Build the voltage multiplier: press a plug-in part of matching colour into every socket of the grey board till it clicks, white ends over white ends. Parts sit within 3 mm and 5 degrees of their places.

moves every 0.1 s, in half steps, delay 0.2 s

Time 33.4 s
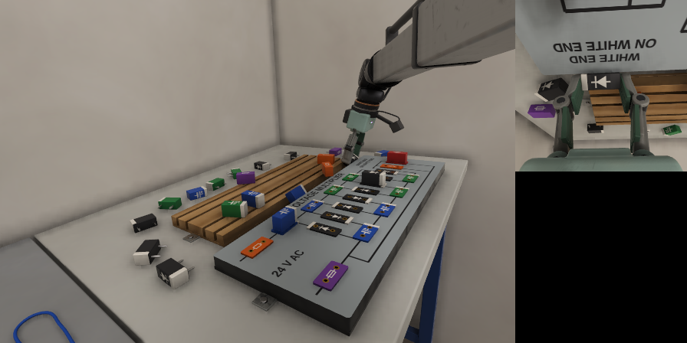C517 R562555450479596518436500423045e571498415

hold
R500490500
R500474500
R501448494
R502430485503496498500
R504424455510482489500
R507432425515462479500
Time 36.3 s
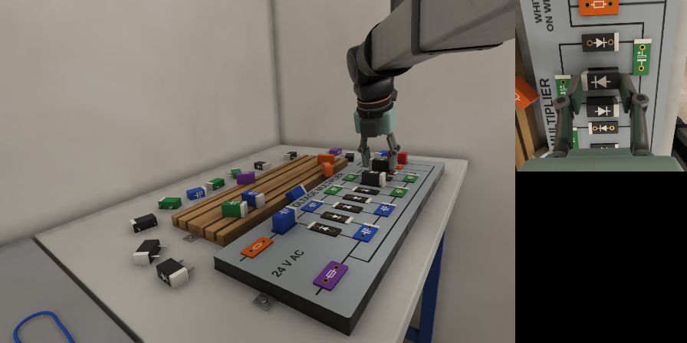C517 R565548407522594526577500436045e551492367

R502532503
R503536505497500502500
R503532505
R502528503
R501510502
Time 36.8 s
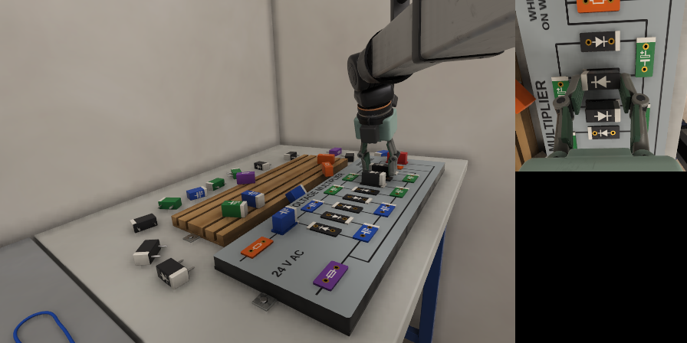C517 R565551407521594527577501436045e551495367

R500500500500500500500
R500498500
hold
hold
hold
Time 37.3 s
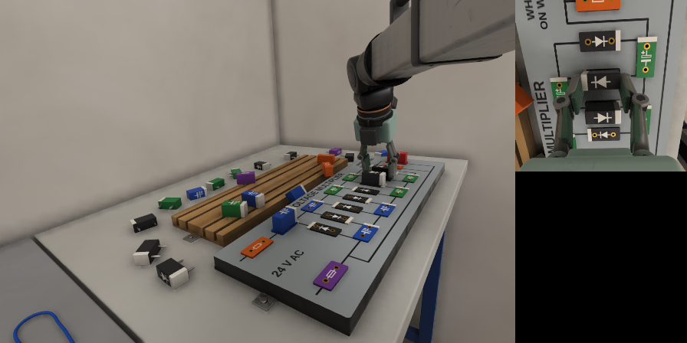C517 R565552407521594526577500436045e551495367

R500498500500500500510
R500498500500500500509
hold
hold
hold
hold
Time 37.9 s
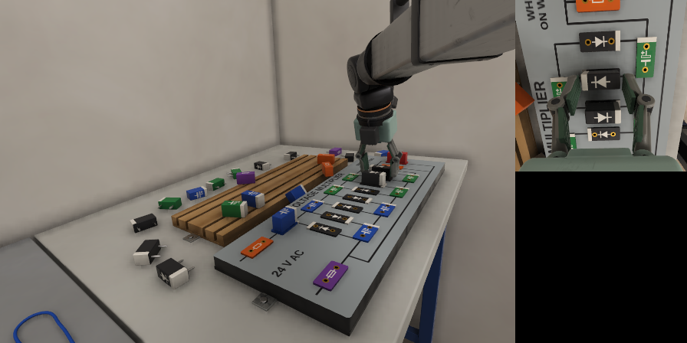C517 R565552407521594526577500436054e551495367

R500488500
R498472501500498500500
R488446508498492501500
R473428517494484502476
R449428535486468504500
R428440551475452506500
R414458562469442510500
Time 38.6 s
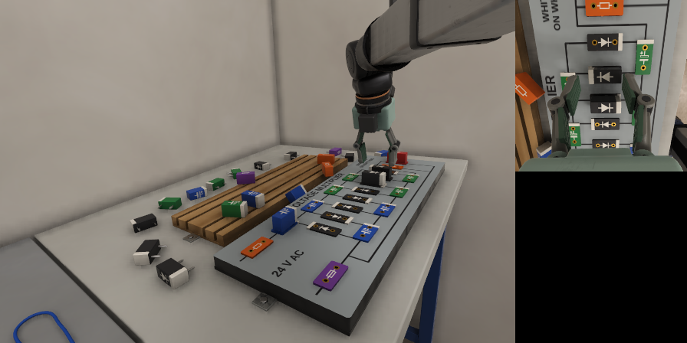C517 R563544408520595526580500439053e550488368

R409476565465438513500
R414496559466442514500
R430514550469450515500
R454526532479466511500
R476528515
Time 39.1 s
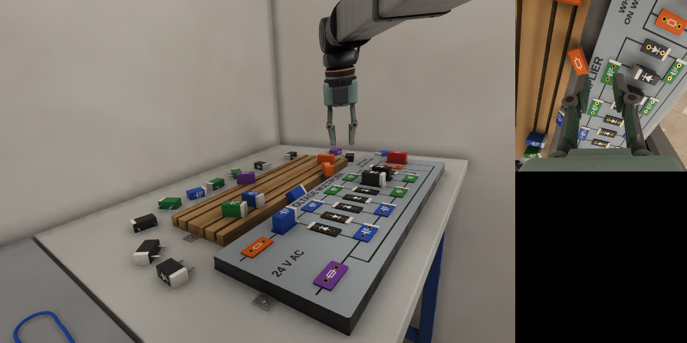C517 R546535420505599510597497477030e542478390

R492520503497494502500
R498510501
hold
hold
hold
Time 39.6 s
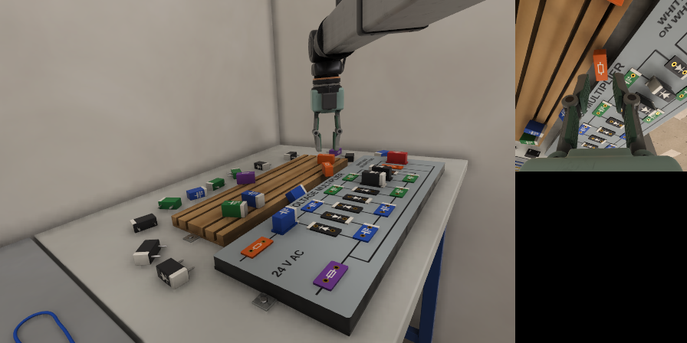C517 R539540424500600500600500492030e540482399

R501516497499496498500
R501532497497492499500
R499554498497492499500
R499564498500494500500
R499560498500496500500
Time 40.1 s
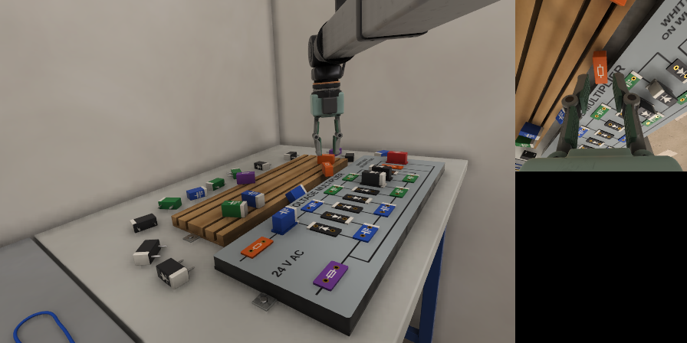C517 R540543424500600500600500495030e540484399

R499544498
R500526500
hold
hold
R500500500500500500470
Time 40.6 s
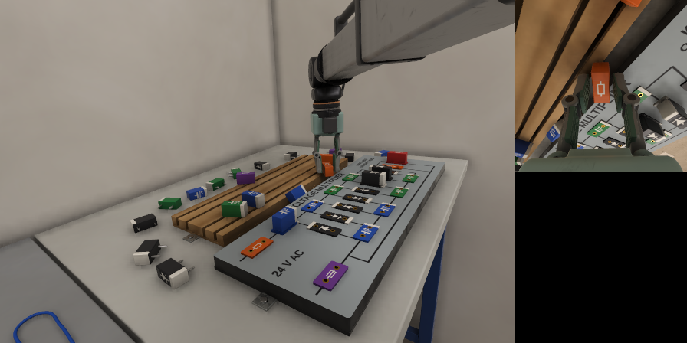C517 R539553424500600499600500497030e540494399

hold
hold
hold
hold
hold
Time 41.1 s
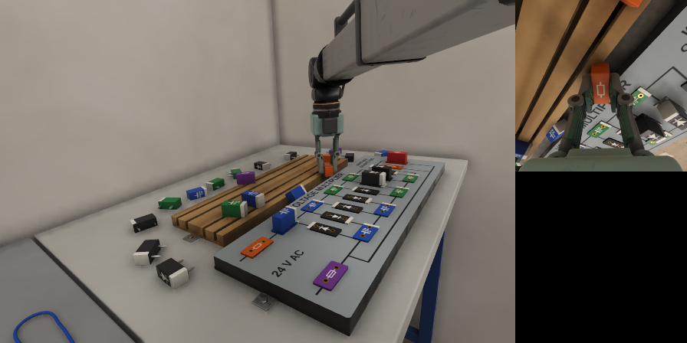C517 R539553424500600499600500497019e540494399

R502488499
R501472497
R497444492502502499500
R488424481504506500500
R468418447507516500500
R449426409508524502500
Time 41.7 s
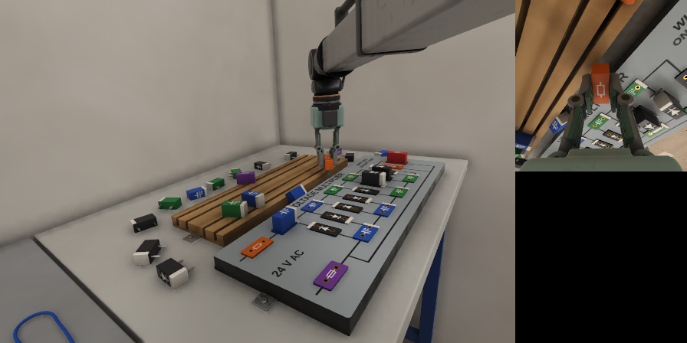C517 R539547423500600500600500496019e539490399

R433442379508532502500
R424458366507534503500
R424472361504536502500
R423482360502536503500
R421490358500534504500
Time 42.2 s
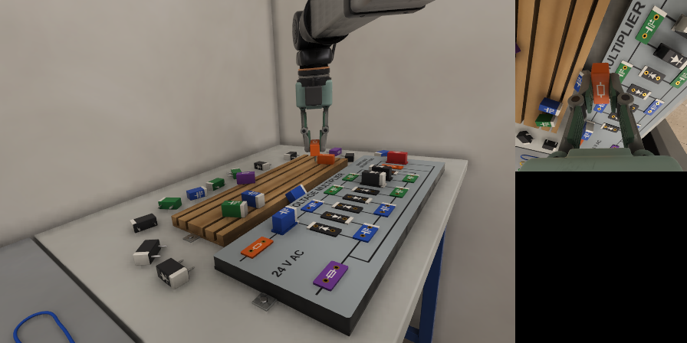C517 R527533401500600506597501476019e530477376

R421496358500534504500
R420504359500532504500
R420512359498532504500
R420524359495530503500
R424536366492528503500
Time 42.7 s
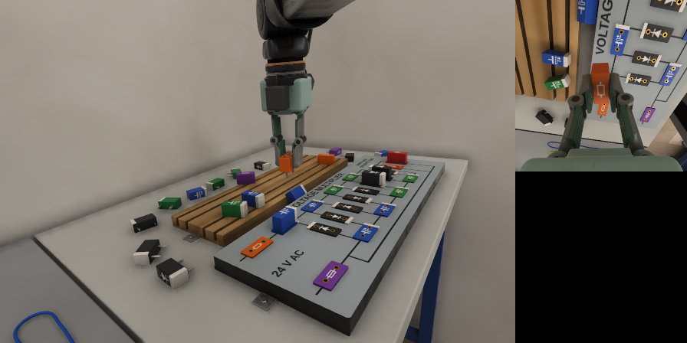C517 R509532370499600507587504452019e516475344

R439558389488522500500
R457572421487514499500
R476568458490508499500
R489550483
R497526495
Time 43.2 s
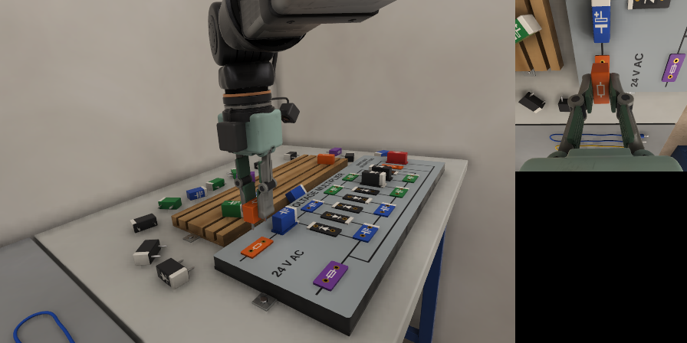C517 R495543345500600501578501437019e504483322

hold
R500502500
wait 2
R501502502
R501504502
R501510502
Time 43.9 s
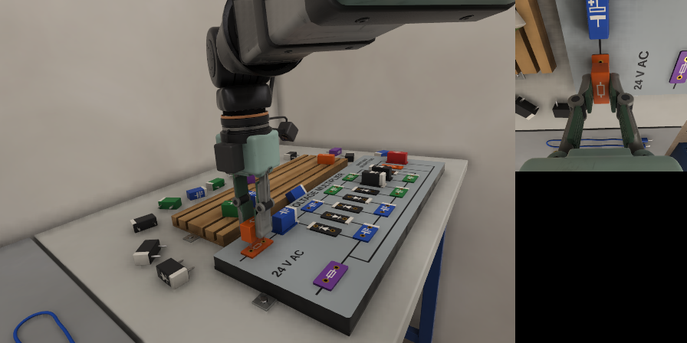C517 R494548344500600500577500436019e503488321

R500514500
R500520500
R500524500
R500532500
R500536500499500498500
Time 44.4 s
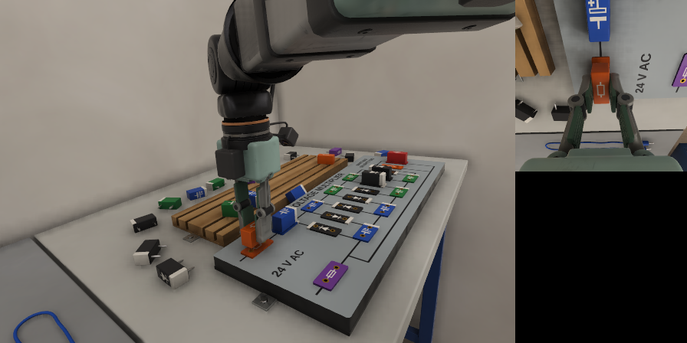C517 R494550344499600500577500437019e503490321

R500532500
R500524500
R501510502
R501500502
R501498502
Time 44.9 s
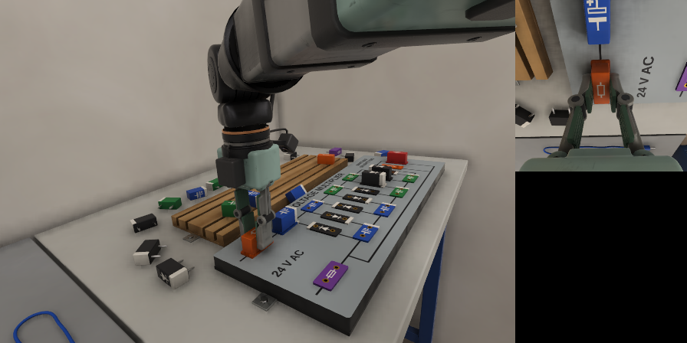C517 R494553344500600501577500437019e503492321

hold
hold
R501496502500500500510
R501498502500500500509
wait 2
R500498500
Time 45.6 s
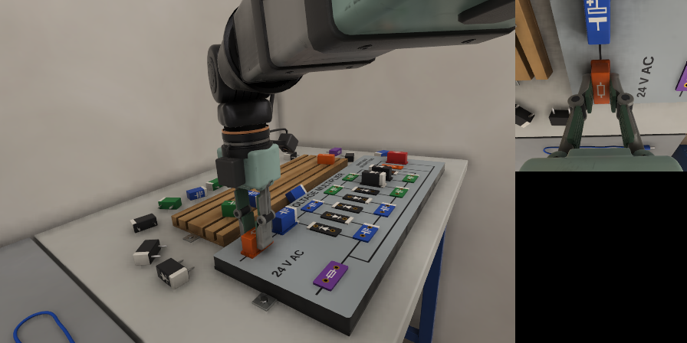C517 R494553344500600500577500437019e503492321

hold
hold
hold
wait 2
R500488500
R498470501500498500500
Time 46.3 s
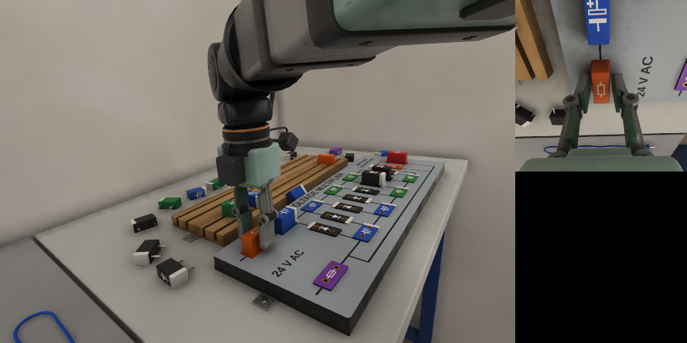C517 R494552344500600500577500437028e503491321

R495438510504496502500
R490416525508490502528
R479410556511478502500
R468420587508466502500
R460446613504456500500
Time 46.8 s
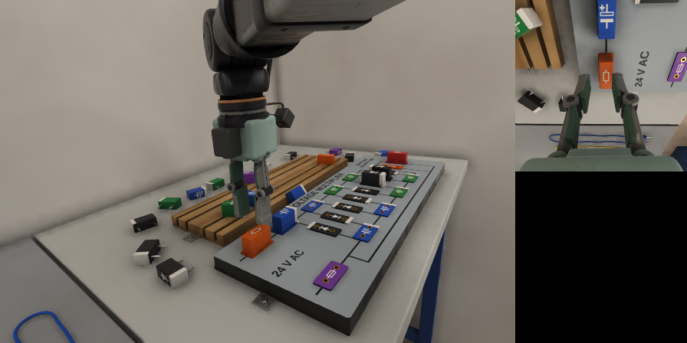C517 R493541347499600503580503440028e502484321

R457472622501454497500
R462508607495458496500
R468536584491468496500
R483546551491480496500
R492542524
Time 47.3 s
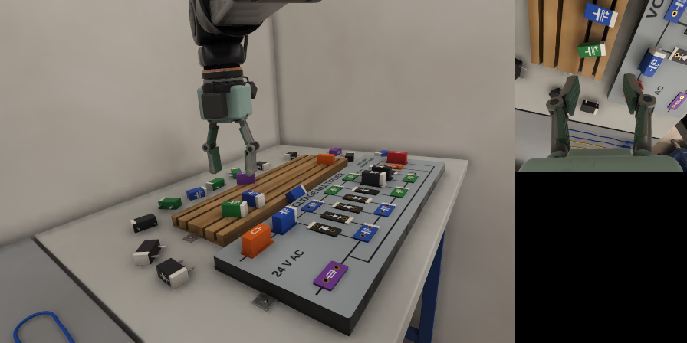C517 R485533370499600503594502467056e495475342

R497524507
R500512500
R500504500
hold
hold
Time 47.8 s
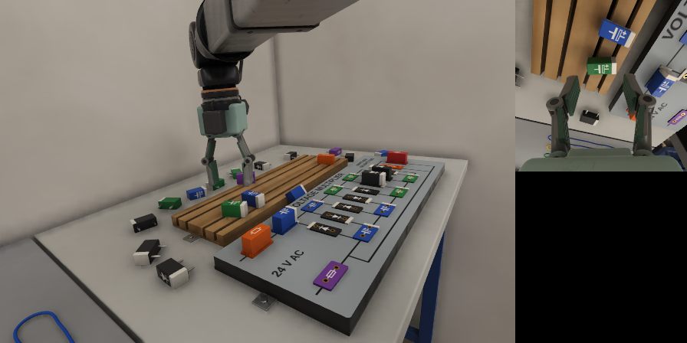C517 R483540374500600500596500473056e492482351

R500516500
R502536499
R502556499
R502564499
R500556500
R500540500
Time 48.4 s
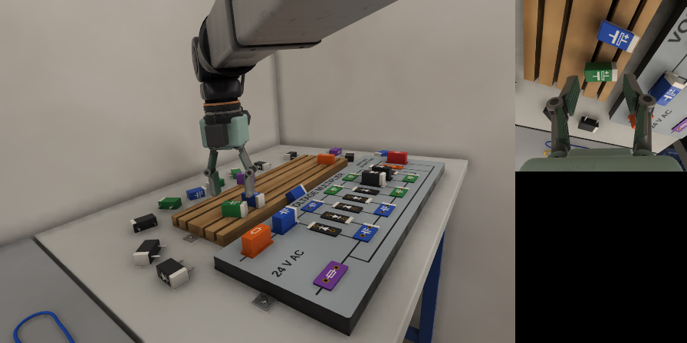C517 R484547374500600500596500473056e492486351

R500522500
hold
hold
R500500500500500500474
hold
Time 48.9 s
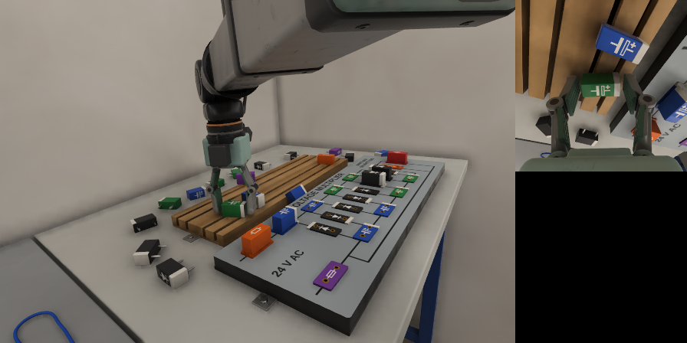C517 R484554374500600500596500473056e492494351

hold
hold
hold
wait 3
R500488500
R501472502
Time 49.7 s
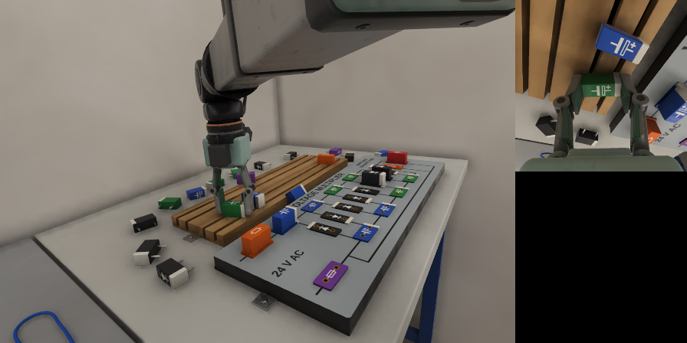C517 R484554374500600500596500473045e492494351

R508446505500496500500
R525428513503488501500
R559428533506472501500
R596440555507454500500
R621458570506442498500
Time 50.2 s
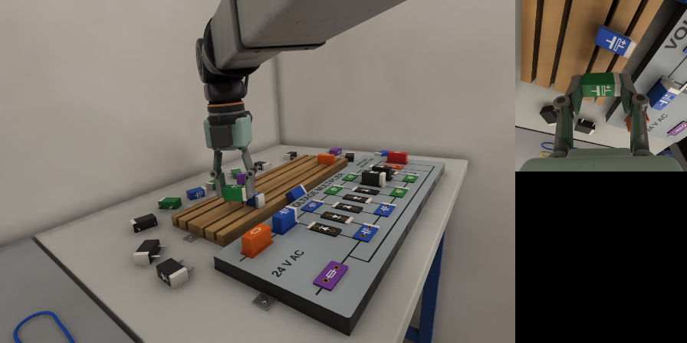C517 R486544376500600501597500477045e493487351

R629470577503436498500
R633482579502436496500
R636488579502434496500
R635496578501432494500
R635502578500432496500
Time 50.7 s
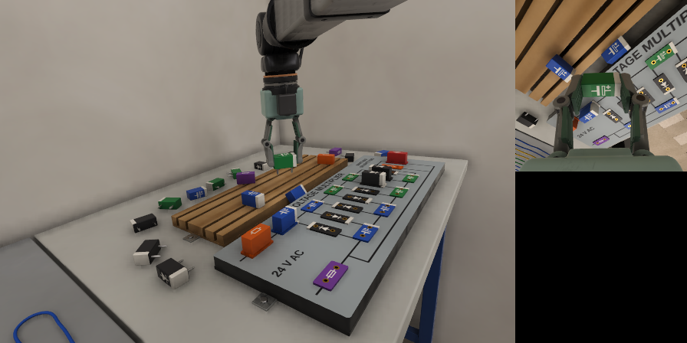C517 R513536391499600504598500521045e515479363

R632512577498432497500
R628522575496434498500
R610540565493442497500
R586554550493454497500
R552556529496472498500
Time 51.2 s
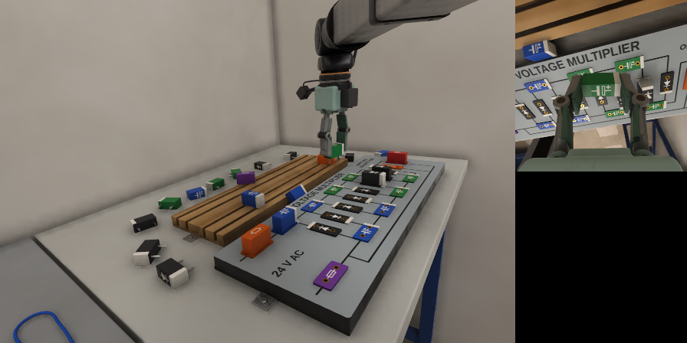C517 R542538408499600502575499566045e540480380

R522548512
R506528501
R500512500
R500504500
hold
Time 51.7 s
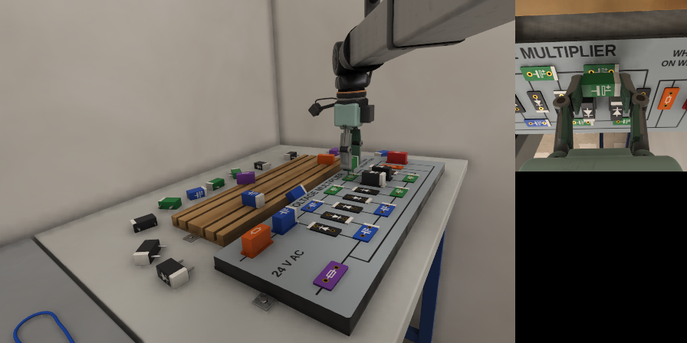C517 R551548413500600500563500578045e550489389

hold
R500502500
R502504499
R502510499
R500514500
R500520500
R500526500
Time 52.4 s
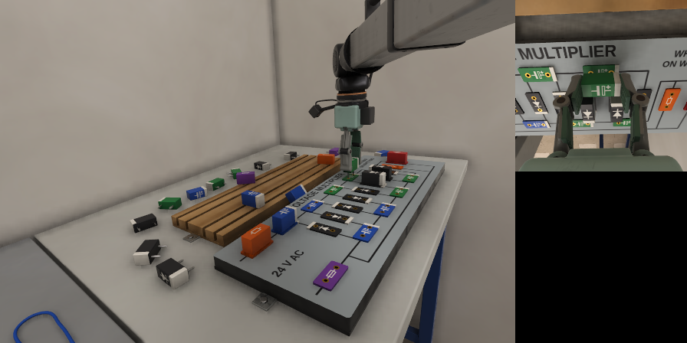C517 R551549413500600500563500578045e550490388

R500534500
R500538500
R500534500
R498532501498500501500
R498514501
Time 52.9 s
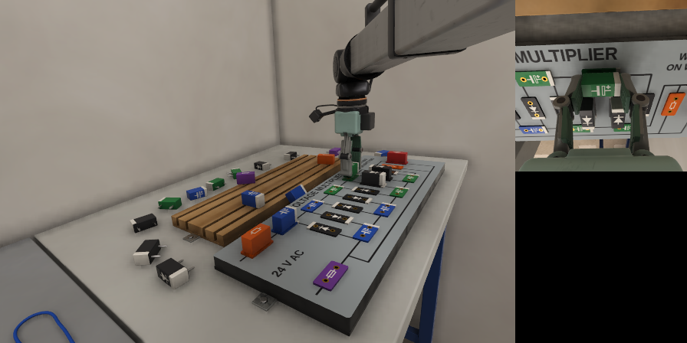C517 R551552413500600500563499578045e550493388

R500502500
R500498500
hold
hold
hold
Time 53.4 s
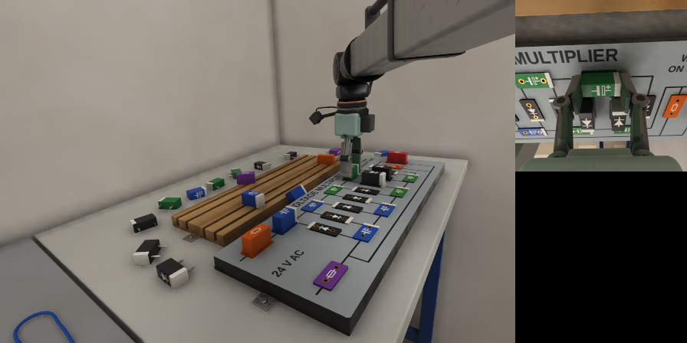C517 R551553413500600500563500578045e550493388

hold
R500498500498500501510
R500498500498500501509
hold
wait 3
R500488500
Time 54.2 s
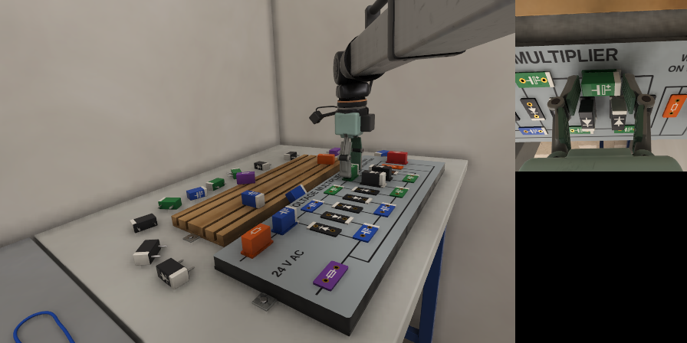C517 R551552413500600500563500578054e550493388

R499470503
R496444517503498501500
R492424536506494498476
R486424571506490498500
R481434600504484500500
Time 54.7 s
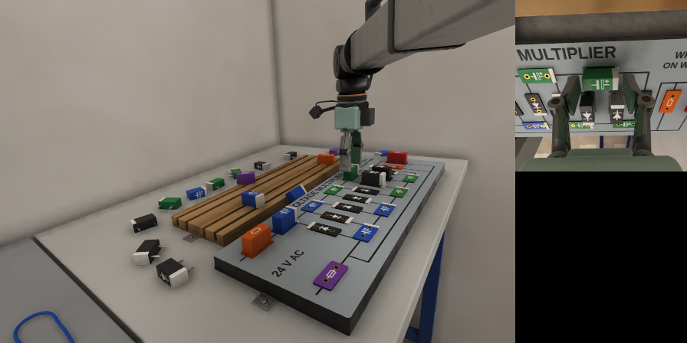C517 R551548414500600500563500578054e550489389

R475456620503482501500
R473474626500480500500
R474498616497482499500
R480518598494486499500
R489530564496490500500
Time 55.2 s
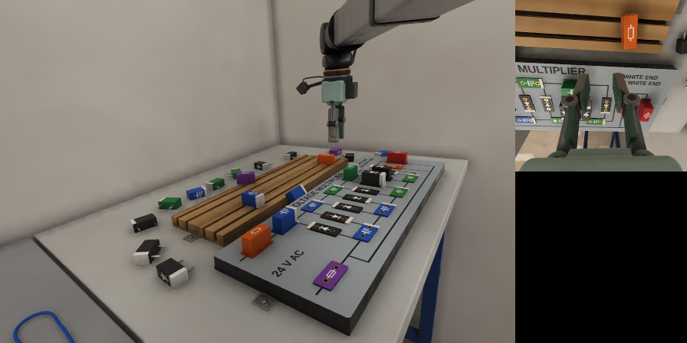C517 R547535435500600503554498584030e546478408

R494532532
R498522508498498501500
hold
hold
hold
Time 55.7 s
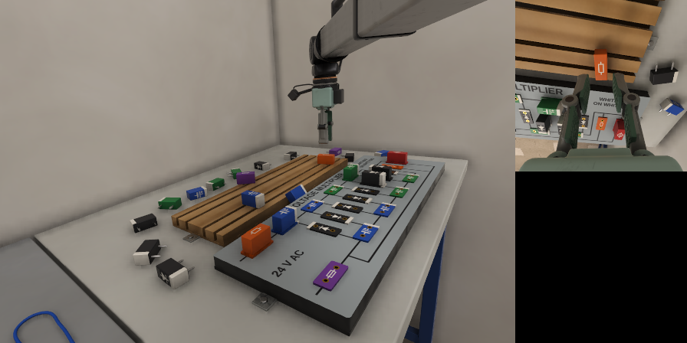C517 R544540448500600500548500588030e544482423

R500516500
R500536500502500499500
R500556500
R500564500
R500556500
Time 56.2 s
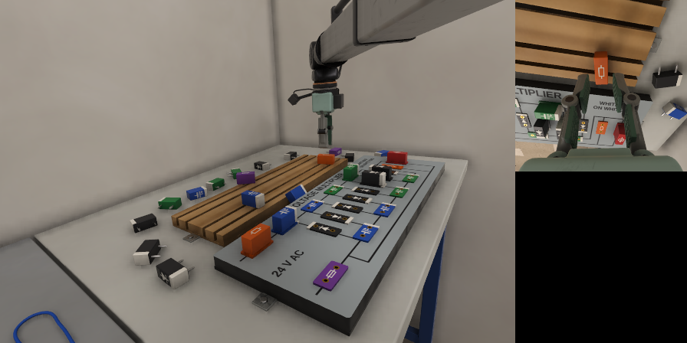C517 R544544448500600500548500588030e544484423

R501540502
R500522500
R500512500
R500504500
hold
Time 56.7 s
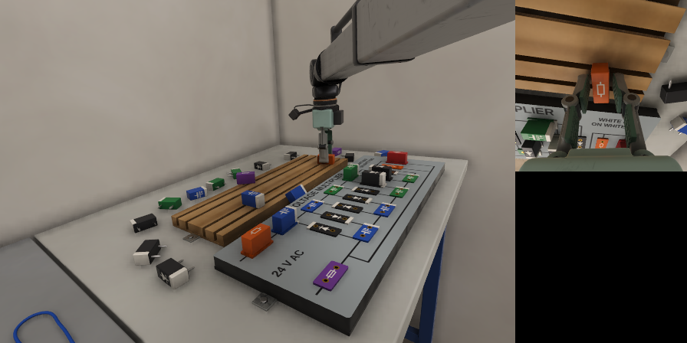C517 R544553448500600500548500588030e544494423

R500500500500500500470
hold
hold
hold
hold
hold
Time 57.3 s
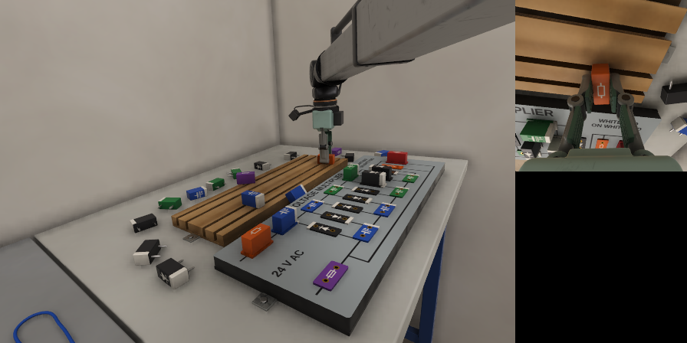C517 R544554448500600500548500588019e544494423

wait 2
R500488500
R502474499
R505448497
R515430490503502501500
R545424474504506500500
R578432455504510500500
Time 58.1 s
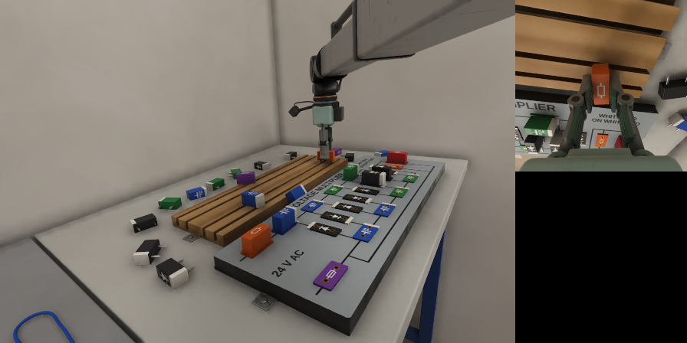C517 R544550448500600500548500588019e544491423

R605452438504514500500
R618472432503516501500
R623492429500518500500
R620512431497518499500
R598538442493516500500
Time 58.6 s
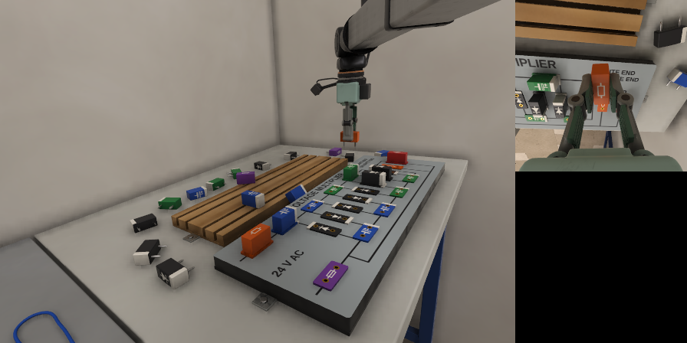C517 R561537438500600504554497584019e559479411

R572558457493512500500
R542558476
R518546491
R505526497
R500512500
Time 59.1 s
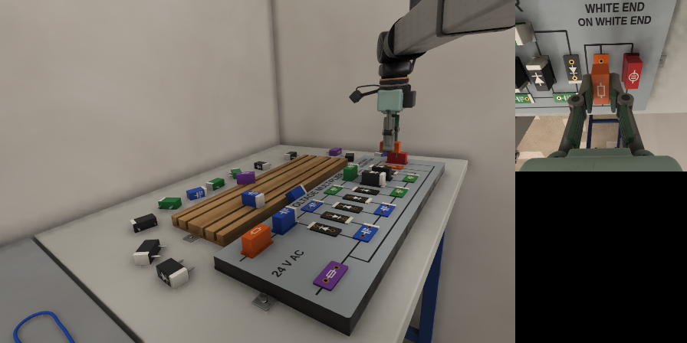C517 R580543427500600501563500578019e576486402

hold
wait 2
R500502500
R498506501498502501500
R498512501
R498516501
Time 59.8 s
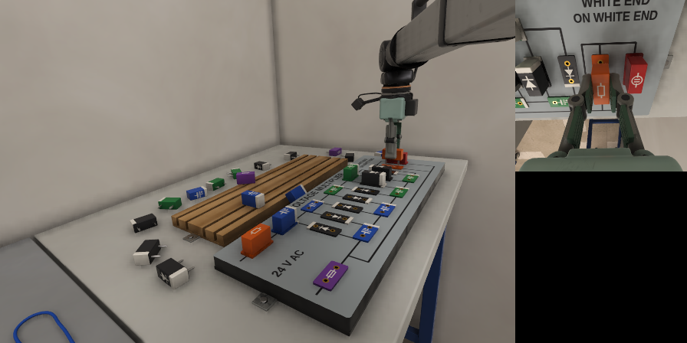C517 R581548426500600500563500578019e577489402

R500522500
R500526500
R500532500
R500536500501500502500
R500534500
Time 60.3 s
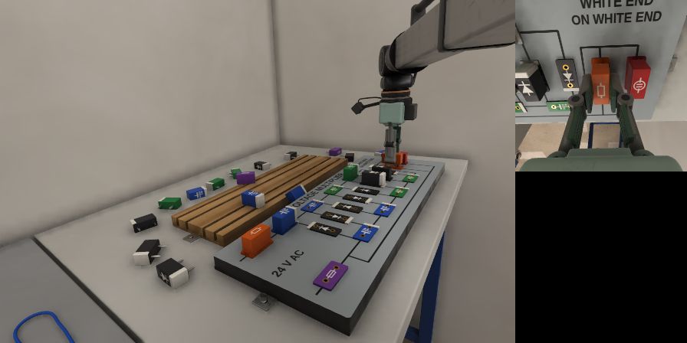C517 R581551426500600500564500577019e577492402

R500526500
R500512500
R500500500
R500498500
hold
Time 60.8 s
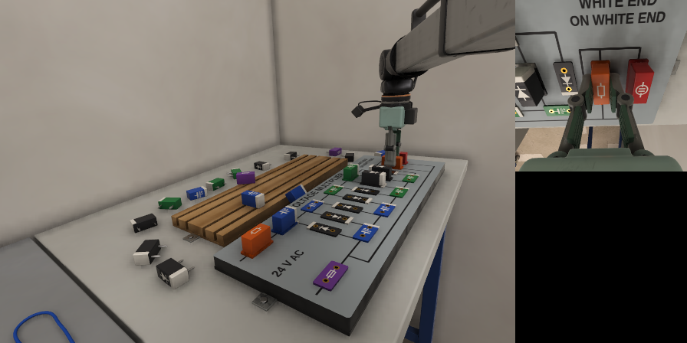C517 R581553426500600501563500577019e577494402

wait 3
R500496500
hold
hold
R500496500500500500510
R500496500500500500509
hold
hold
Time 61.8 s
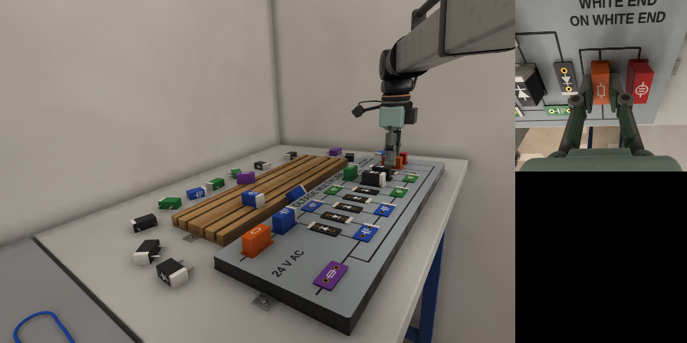C517 R581553426499600500563500577019e577493402

hold
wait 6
R500502500
hold
hold
hold
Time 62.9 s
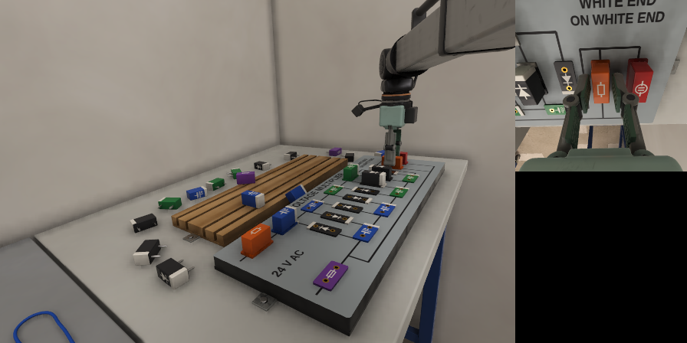C517 R581552426499600500563500577028e577493402

R500484500
R499466506
R496440524506494506500
R493426552511488514528
R487432591518480524500
